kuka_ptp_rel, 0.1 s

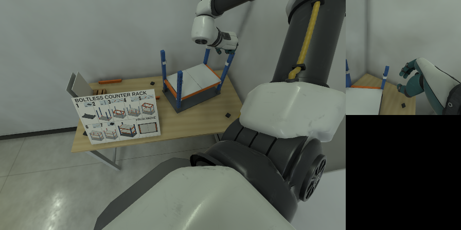R joints -34 126 90 -111 80 -32, 374 -618 421, 17 -42 -89, -48 -83 29, 23, tips 15 28 124, 23 65 125, 6 66 125, -10 40 66, -22 39 60. Torso joints 461. Base. Head -38 57. Camera 45 -50 809, 42 -33 -84, -62 -78 0

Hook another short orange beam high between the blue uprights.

PTP_REL {A1 -0.94, A2 1.66, A3 0.65, A4 0.28, A5 -0.41, A6 -1.04}
GRIP(22.5)
